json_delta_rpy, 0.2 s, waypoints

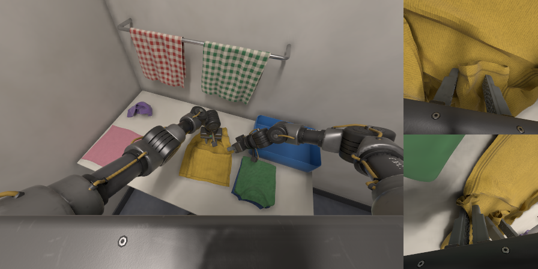R 518 -157 34, 20 54 -82, -60 72 33, 7. L 569 -53 20, 5 -3 -100, 9 100 -3, 40. Base. Head 0 56. Camera 121 0 759, 56 0 -83, 0 -100 0

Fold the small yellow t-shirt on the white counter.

{"right": {"position": {"x": -0.2, "y": 0.2, "z": 0.1}, "rotation": {"roll": 0.3, "pitch": 0.0, "yaw": 0.1}, "grip": 0.05}, "left": {"position": {"x": 0.2, "y": -0.1, "z": -0.2}, "rotation": {"roll": -0.1, "pitch": 0.0, "yaw": 0.0}, "grip": 0.30}}
